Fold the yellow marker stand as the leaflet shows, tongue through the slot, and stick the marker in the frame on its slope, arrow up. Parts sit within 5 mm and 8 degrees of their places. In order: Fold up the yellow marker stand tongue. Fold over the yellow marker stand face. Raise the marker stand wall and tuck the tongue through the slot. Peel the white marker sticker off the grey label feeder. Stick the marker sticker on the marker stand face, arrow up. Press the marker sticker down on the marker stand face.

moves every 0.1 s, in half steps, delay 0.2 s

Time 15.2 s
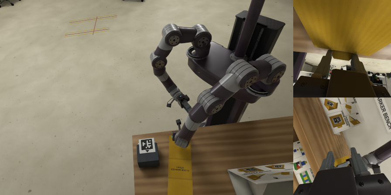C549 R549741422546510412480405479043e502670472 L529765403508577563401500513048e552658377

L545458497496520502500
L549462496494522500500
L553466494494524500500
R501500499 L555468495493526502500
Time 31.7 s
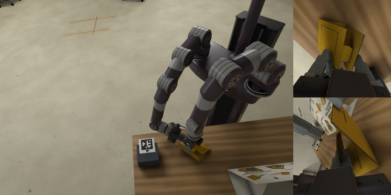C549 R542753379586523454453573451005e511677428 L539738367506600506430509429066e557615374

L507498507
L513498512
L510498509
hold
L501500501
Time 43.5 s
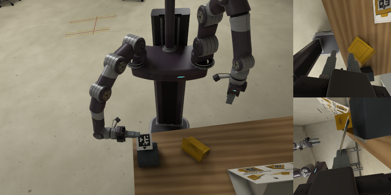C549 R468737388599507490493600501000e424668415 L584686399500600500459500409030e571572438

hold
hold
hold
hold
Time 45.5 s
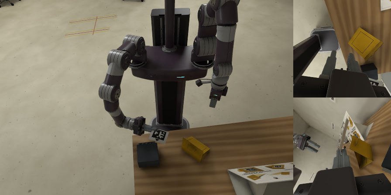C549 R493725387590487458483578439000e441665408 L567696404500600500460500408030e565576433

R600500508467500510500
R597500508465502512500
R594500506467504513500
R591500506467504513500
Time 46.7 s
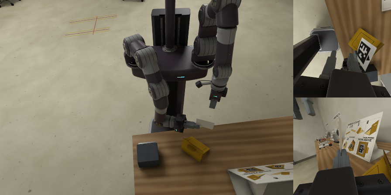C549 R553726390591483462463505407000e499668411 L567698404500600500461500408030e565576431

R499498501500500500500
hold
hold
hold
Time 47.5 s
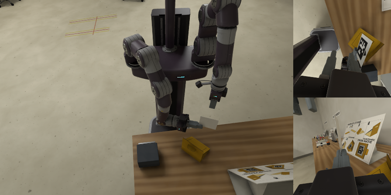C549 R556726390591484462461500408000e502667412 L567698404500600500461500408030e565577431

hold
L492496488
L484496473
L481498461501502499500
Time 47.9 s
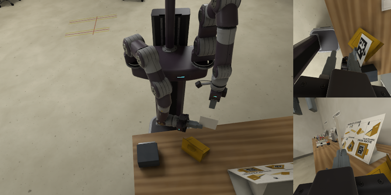C549 R555726390591484462461500408000e501667412 L566698403500600500461500408030e565577431

L479498454
L477502453
L479510457500502500500
L486526471
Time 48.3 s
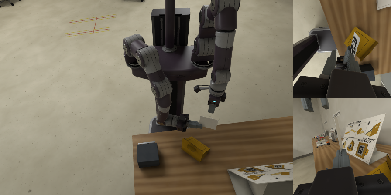C549 R555726390591484462461500408000e502667412 L563698395501600501461502408030e563578426

L491538486500500500500
L496536496
L499528501
L500514503
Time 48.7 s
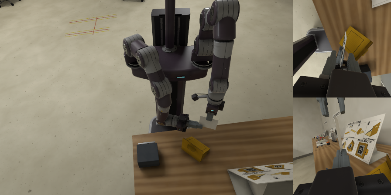C549 R555726390591484462461500408000e502667412 L560704388501600502460503408030e561584418

hold
hold
L497498503500500500470
hold
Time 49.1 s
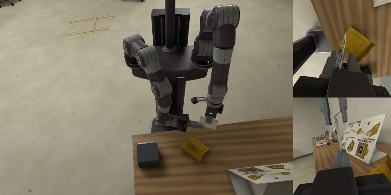C549 R555726390591484462461500408000e502667412 L560708388501600502460502408030e561586415

hold
hold
hold
hold
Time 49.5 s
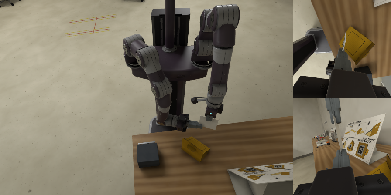C549 R555726390591484462461500408000e502667412 L560708388501600502460502408000e561586415

R499498501500500500521
hold
hold
hold
hold
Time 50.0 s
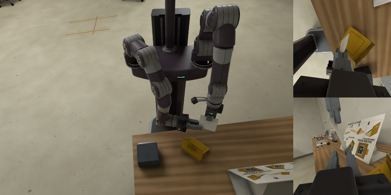C549 R555726390591484462461500408021e502667412 L560708388501600502460502408000e561586415

hold
R492500506
R481502510
R468504515
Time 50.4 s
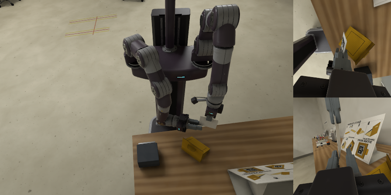C549 R555726390591484462461500408021e502667412 L560708388501600502460502408000e561586415

R460504518
R461506516506502502509 L497504503500502500500
R470510513519506506500 L499516504500508500500
R476510508529508510500 L500528503501512499500
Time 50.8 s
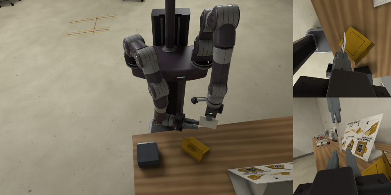C549 R549727392591485462461500408021e497668411 L560708388501600502460502408000e561586415

R479510505533508511500 L501538501501516499500
R482510502533508508500 L499542501501518499500
R483512504533510508500 L497544503503518497500
R485512505533510508500 L499544504503520497500
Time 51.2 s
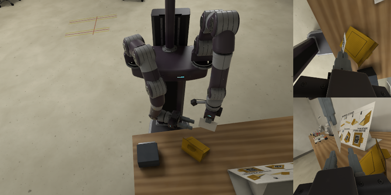C549 R543729394589499455456515412030e495663409 L560714388502600503452504412000e560591410

R486512504533510508500 L499542504500520497500
R487512502532512507500 L499542504500520497500
R487510502532512507500 L497544503501518499500
R489510503533512508500 L499540501501516499500
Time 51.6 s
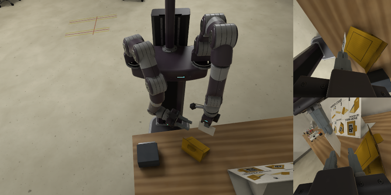C549 R540733395585517450448534422030e496656409 L560724388504600505440506420000e559599404

R490510502532512507500 L500530503501514499500
R490512502532514507500 L500518503500510500500
R490512502532514507500
R490510502532514507500 L499500501
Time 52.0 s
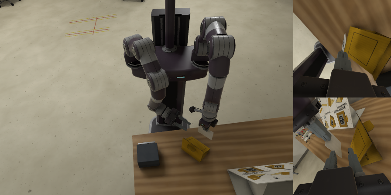C549 R537735395579534449439548438030e498649408 L560733388506600506430509429000e558607400

R490508502532516507500 L499498501
R490510502532518507500
R490510502529518507500
R490508502529518507500
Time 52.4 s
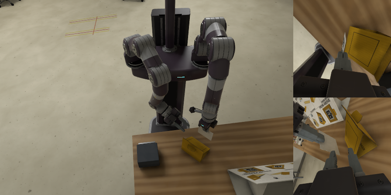C549 R535738395572548450431557456030e500642409 L560734388506600506429508430000e558609399

R488508505529518507500
R489508506526518507500
R492506503520514504500
R495502503513510503500
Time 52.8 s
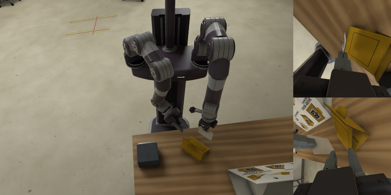C549 R533740395561565454423561483030e503635410 L560734388506600506429508430000e558608400

hold
hold
hold
L497516503505498494500
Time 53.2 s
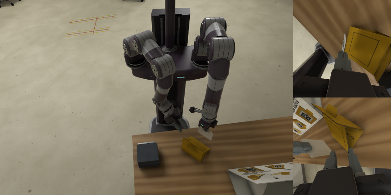C549 R532741395556571457420560495030e505632410 L560734388506600506429508430000e558608400

L495532503508498491500
R497500500 L489536498508498491500
L481534491507498493500
L476524484
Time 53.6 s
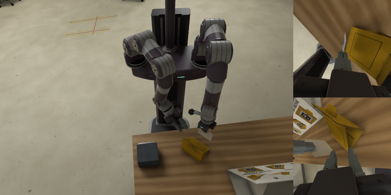C549 R532741395555571457420560495030e505632410 L559738389509599509430513430000e556613398

L476514482
L478508480
L478506480
L478506480
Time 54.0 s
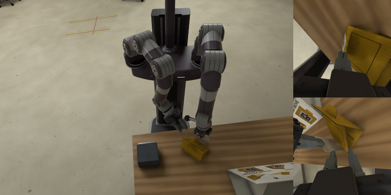C549 R532742395555571457420560495030e505632410 L555744385513598513431518430000e551620395

L479506481
L481506483
L482504484
L484504488
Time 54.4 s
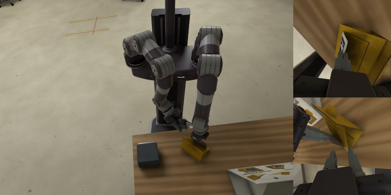C549 R532742395555571457420560495030e505632410 L550746380513598513431518430000e548623393

L487502491
L493500496
hold
hold
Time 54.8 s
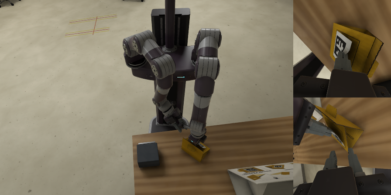C549 R532742395555571457420560495030e505632410 L547747377513598513431518430000e546625393

R499506499494492495508
R497514495488482489500
R495518493484476485500
R495520493483474483500
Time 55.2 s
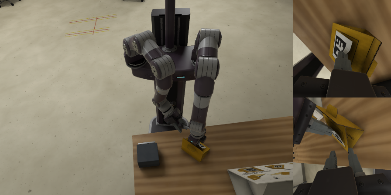C549 R532742395558570457421561492038e503634409 L547747377512598512431517430000e546625393

R495522493483474483500
R495522493483474483500
R498522493483474483500
R505524491483476483500
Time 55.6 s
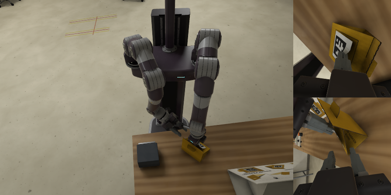C549 R531747393573557462432567471038e492646404 L547747377512598512431517430000e546625393

R521526489487480488500
R537526485491486492500
R547526486496494496500
R549524484499498499500
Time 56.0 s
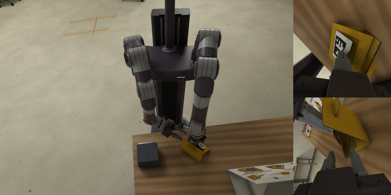C549 R533753390585543470447570452038e484659402 L547747377512598512431517430000e546625393

R542518486
R531512493
R517504496
hold
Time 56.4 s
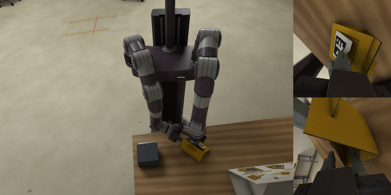C549 R543759387587541472451570449038e491666405 L547747377512598512431517430000e546625393

hold
R499500501500500500462
hold
R499498501
